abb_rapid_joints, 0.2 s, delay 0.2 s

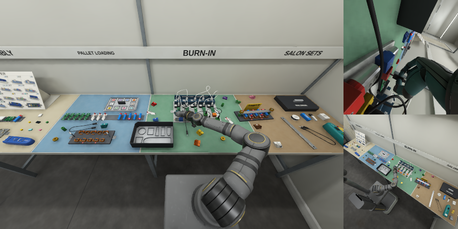R joints 53 85 69 99 -17 -3 -142, 631 102 55, 89 2 -45, -1 100 3, 2, tips 14 29 91, 16 48 92, 6 38 52. Torso joints 548. Base. Head 0 48. Camera 18 158 698, 67 0 -74, 0 -100 0
MoveAbsJ [53.0,84.9,69.1,99.2,-16.6,-3.4,-141.9], vmax, fine, tool0;
g_MoveTo 1.5;
Set_thumb [13.6,28.8,90.5];
Set_index [15.9,47.6,92.3];
Set_middle [5.6,38.4,52.3];
Set_torso [547.7];
Set_base [0.0,0.0,0.0];
Set_head [0.0,48.1];

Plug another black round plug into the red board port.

MoveAbsJ [52.7,85.5,68.7,98.7,-16.8,-3.3,-141.9], vmax, fine, tool0;
g_MoveTo 0.0;
Set_thumb [17.3,44.0,82.4];
Set_index [18.5,31.8,82.6];
Set_middle [5.6,38.4,52.2];
Set_base [-0.1,-0.1,0.0];
